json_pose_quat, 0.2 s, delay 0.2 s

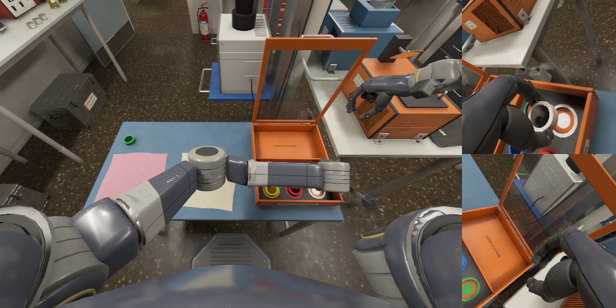R 476 -384 301, 0 0 -100, 89 46 0, 22, tips 15 28 124, 23 65 125, 6 65 125, -10 40 66, -21 39 59. L 337 -334 91, 0 0 -100, -71 71 0, 43, tips 15 -19 124, 23 -77 125, 7 -78 125, -10 -43 56, -22 -42 51. Base. Head 0 58. Camera 102 -4 665, 53 0 -85, 0 -100 0
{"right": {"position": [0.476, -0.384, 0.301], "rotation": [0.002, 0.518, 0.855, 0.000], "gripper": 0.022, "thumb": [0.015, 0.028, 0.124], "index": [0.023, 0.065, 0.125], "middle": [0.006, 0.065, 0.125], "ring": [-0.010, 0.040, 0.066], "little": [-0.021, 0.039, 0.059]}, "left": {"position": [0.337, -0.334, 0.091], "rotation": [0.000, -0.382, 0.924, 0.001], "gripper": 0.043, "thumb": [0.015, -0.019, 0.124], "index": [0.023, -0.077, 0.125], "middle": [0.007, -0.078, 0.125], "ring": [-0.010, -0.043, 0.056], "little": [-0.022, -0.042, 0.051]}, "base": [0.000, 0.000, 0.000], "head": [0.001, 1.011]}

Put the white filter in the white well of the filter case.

{"right": {"position": [0.477, -0.383, 0.301], "thumb": [0.015, 0.027, 0.125], "little": [-0.022, 0.039, 0.059]}, "left": {"position": [0.335, -0.341, 0.060], "rotation": [-0.002, -0.379, 0.925, -0.001], "gripper": 0.029, "thumb": [0.016, -0.032, 0.122], "index": [0.023, -0.071, 0.125], "middle": [0.006, -0.072, 0.124], "little": [-0.021, -0.042, 0.051]}}
